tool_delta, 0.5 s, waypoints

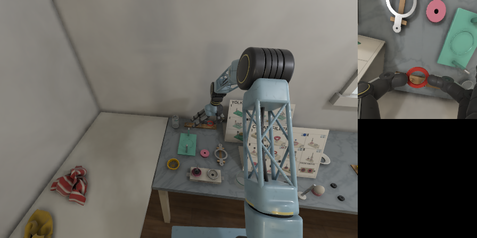R 215 777 791, -3 100 2, -100 -3 -7, 37, tips 0 -31 158, 30 120 161, 0 30 161, -30 120 161. Base. Camera 1737, 0 68 73, 100 0 0

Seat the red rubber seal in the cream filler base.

R626519490498504468496t500502499i500500500m500497499r500500500 B500500500
